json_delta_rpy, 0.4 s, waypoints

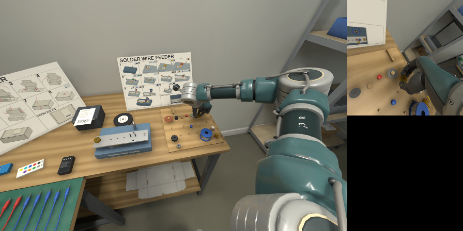R 504 -431 49, 0 0 -100, 21 -98 0, 17, tips 15 30 124, 24 61 125, 6 62 125, -9 41 58, -21 40 53. Base. Head -31 44. Camera 123 -47 554, 61 -37 -70, -52 -86 0

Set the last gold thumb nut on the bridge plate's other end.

{"arm": {"position": {"x": 0.8, "y": 68.9, "z": 17.8}, "rotation": {"roll": -0.1, "pitch": 0.0, "yaw": 17.7}, "grip": 0.02, "thumb": {"thumb_x": 1.1, "thumb_y": 12.0, "thumb_z": -3.0}, "index": {"index_x": -1.0, "index_y": -7.0, "index_z": -2.0}, "middle": {"middle_x": 0.0, "middle_y": -6.0, "middle_z": -2.0}, "ring": {"ring_x": -0.5, "ring_y": 0.9, "ring_z": -1.1}, "little": {"little_x": 0.0, "little_y": 1.0, "little_z": -1.0}}, "head": {"pan": 0.1, "tilt": 0.0}}
